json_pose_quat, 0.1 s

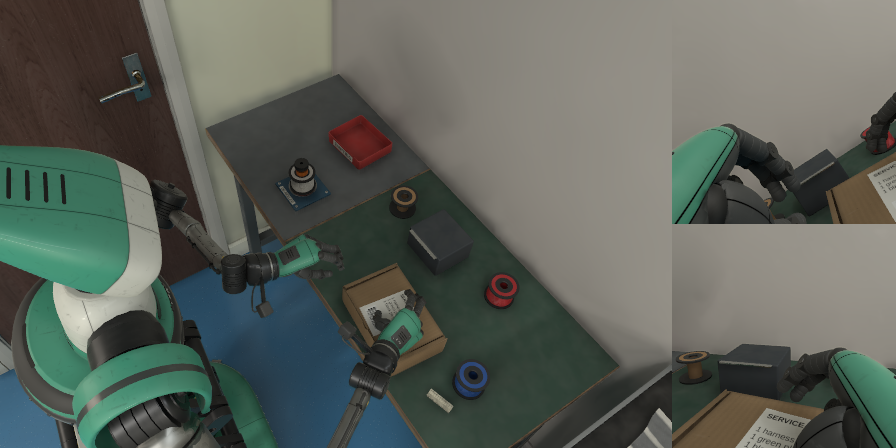R 554 -120 93, 30 70 -65, 91 -1 41, 65, tips 21 9 125, 24 89 125, 6 89 125, -10 40 66, -22 39 60. L 459 -4 159, 66 -11 -74, -75 1 -66, 16, tips 15 -31 124, 24 -63 125, 6 -62 125, -10 -40 66, -22 -39 59. Base. Camera 154 -591 1235, 28 52 -81, 89 -46 1
{"right": {"position": [0.554, -0.120, 0.093], "rotation": [0.123, -0.588, -0.693, -0.399], "gripper": 0.065, "thumb": [0.021, 0.009, 0.125], "index": [0.024, 0.089, 0.125], "middle": [0.006, 0.089, 0.125], "ring": [-0.010, 0.040, 0.066], "little": [-0.022, 0.039, 0.060]}, "left": {"position": [0.459, -0.004, 0.159], "rotation": [0.213, -0.644, 0.676, -0.287], "gripper": 0.016, "thumb": [0.015, -0.031, 0.124], "index": [0.024, -0.063, 0.125], "middle": [0.006, -0.062, 0.125], "ring": [-0.010, -0.040, 0.066], "little": [-0.022, -0.039, 0.059]}, "base": [0.000, 0.000, 0.000]}

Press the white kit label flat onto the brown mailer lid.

{"right": {"position": [0.555, -0.119, 0.086], "rotation": [0.121, -0.589, -0.695, -0.395], "gripper": 0.073, "thumb": [0.010, 0.000, 0.124], "little": [-0.021, 0.039, 0.060]}, "left": {"position": [0.460, -0.003, 0.159], "gripper": 0.017, "thumb": [0.016, -0.031, 0.124], "middle": [0.006, -0.063, 0.125], "little": [-0.021, -0.039, 0.059]}}
